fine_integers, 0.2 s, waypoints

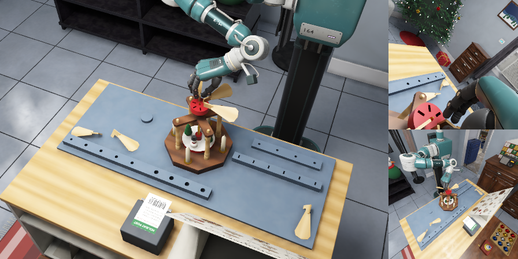R 469 -261 1048, 10 -26 -96, 47 -84 27, 8, tips 15 34 124, 24 57 125, 7 58 126, -10 43 56, -22 42 51. Base. Camera 1282 65 1948, -58 -25 -78, -40 92 1
46911,-26059,104837,27722,7195,460,803,1459,3448,12444,2374,5719,12548,682,5783,12574,-987,4260,5628,-2183,4171,5143,0,0,0

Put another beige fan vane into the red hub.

46904,-26058,104835,27715,7197,455,1428,1463,3257,12444,2368,6177,12549,684,6138,12574,-987,4060,6328,-2083,3971,5643,-13,-10,3
